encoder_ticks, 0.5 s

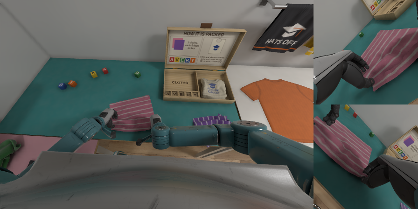R joints 42 13 -96 103 -1 -84 90, 324 25 802, 0 1 -100, 99 14 0, 0, tips 15 44 122, 21 56 124, 4 54 124. L joints -15 37 -21 123 0 -58 42, 340 250 817, 4 0 -100, -100 0 -4, 33, tips 15 -23 124, 21 -70 125, 4 -71 125. Torso joints 380. Base. Head 3 60. Camera 111 4 1419, 50 3 -87, 6 -100 0
2525,2199,953,3217,2035,1087,3071,0,15,44,122,21,56,124,4,54,124,1882,2466,1810,3449,2044,1387,2524,33,15,-23,124,21,-70,125,4,-71,125,380,0,0,2048,2084,2731

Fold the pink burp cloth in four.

2525,2198,953,3217,2035,1087,3071,0,17,52,119,21,48,121,4,52,123,1868,2468,1813,3456,2038,1389,2527,22,15,-30,123,21,-66,124,4,-66,125,380,0,0,2048,2084,2731
